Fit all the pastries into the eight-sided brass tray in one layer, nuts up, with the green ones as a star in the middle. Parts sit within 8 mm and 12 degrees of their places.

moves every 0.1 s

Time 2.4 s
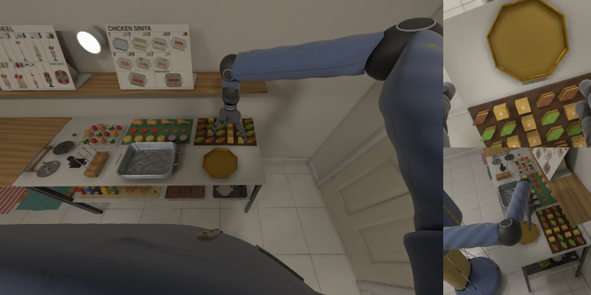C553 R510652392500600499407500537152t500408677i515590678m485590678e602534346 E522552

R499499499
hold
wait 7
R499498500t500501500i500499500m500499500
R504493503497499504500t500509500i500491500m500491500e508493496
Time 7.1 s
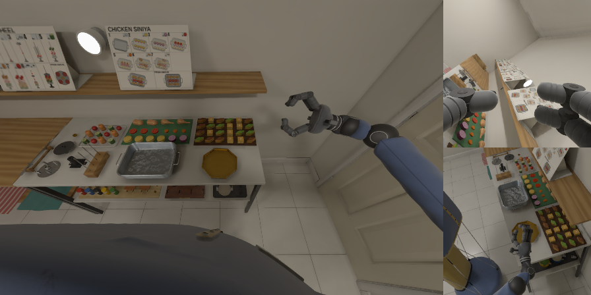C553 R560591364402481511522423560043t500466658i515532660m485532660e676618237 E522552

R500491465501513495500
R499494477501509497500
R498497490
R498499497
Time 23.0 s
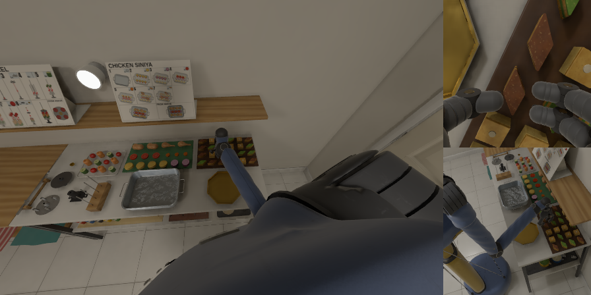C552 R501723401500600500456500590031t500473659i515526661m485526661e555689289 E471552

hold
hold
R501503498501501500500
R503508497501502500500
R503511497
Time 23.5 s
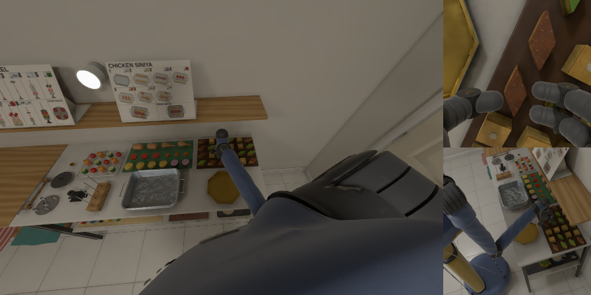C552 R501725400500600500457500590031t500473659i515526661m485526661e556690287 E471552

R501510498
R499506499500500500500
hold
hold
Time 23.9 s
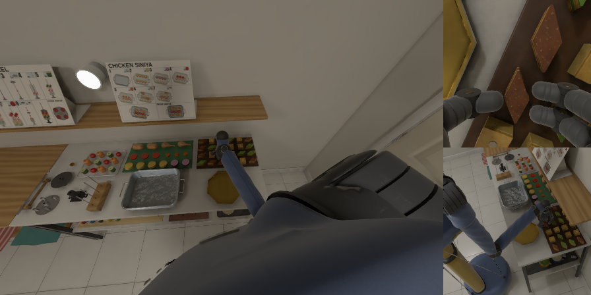C552 R502729400500600500457500590031t500473659i515526661m485526661e555690286 E471552

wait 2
Rt500504500i500495500m500495500
Rt500505500
R500498499i500494500m500494500
Rt500503500i500494499m500494499
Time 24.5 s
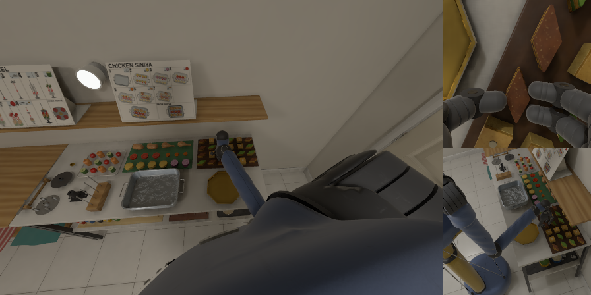C552 R502729400500600500457500590022t500477659i515521661m485521661e555690286 E471552

Rt500503500i500494500m500494500
Rt500498500i500495500m500499500
Rt500500499i500499499m500499499
Rt500503497i500499498m500498498
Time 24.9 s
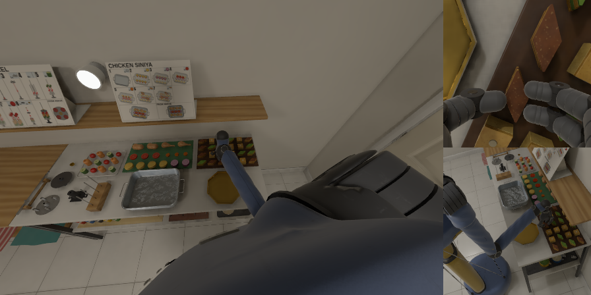C552 R502728400500600500457500590019t500476659i515517661m485519661e555690286 E471552

Rt500503498i500499498
Rt500502499i500499499
Rt500502499m500497498
hold
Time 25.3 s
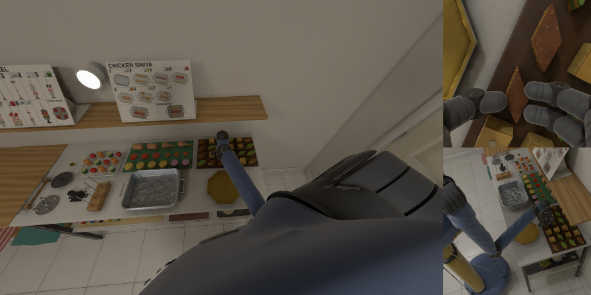C552 R502729400500600500457500590019t500477658i515518660m485519660e555690286 E471552

Rt500504499i500497500m500496499
R500494499i500497499
R500488497m500496499
R501479489t500504498i500496498m500495498
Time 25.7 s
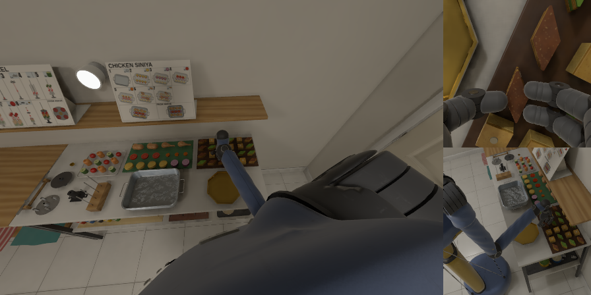C552 R502727400500600500457500590018t500477659i515517660m485518660e556690287 E471552

R503475478i500496499
R506482470t500505498e518501486
R507493465499501500500m500495498e519502479
R507499464
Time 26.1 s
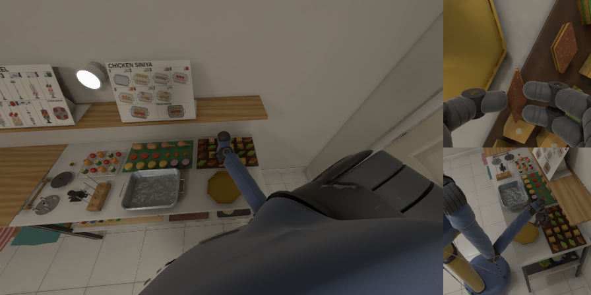C552 R504720391500600501457499590016t500478659i515516660m485517660e563690281 E471552

R506500464t500506497i500496498m500495498
R507500464
R507499464500501500500
R506499464
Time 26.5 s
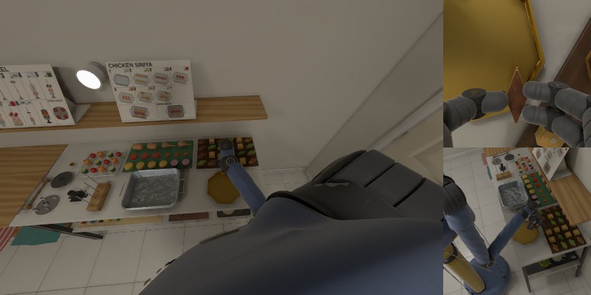C552 R507720374500600501459499591015t500478659i515516660m485517660e571690269 E471552

R506499463
R507499463
R507499464
R507500464499501500500
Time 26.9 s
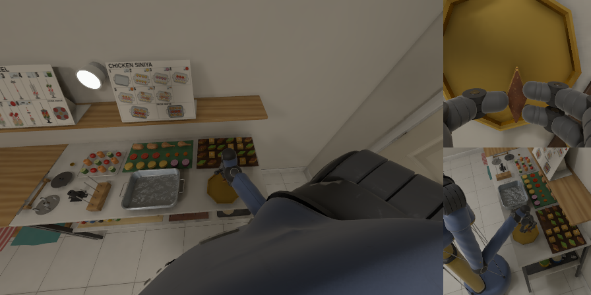C552 R510720359500600501459499591015t500479659i515516660m485517660e579688257 E471552

R506499464
R506499464e522492475
R507499464e523490476
R507499464e521490473
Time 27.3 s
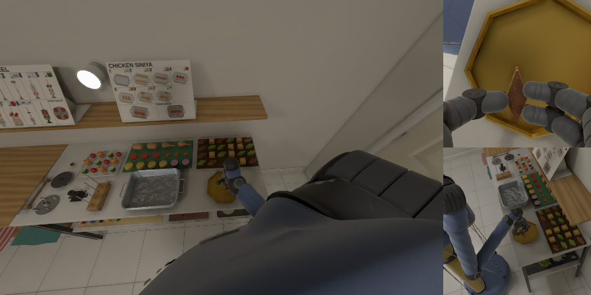C552 R513720345500600501460499591015t500479659i515516660m485517660e589685246 E471552

R506499465500501500500e519489473
R505500471
R504499479
R501499488499500500500
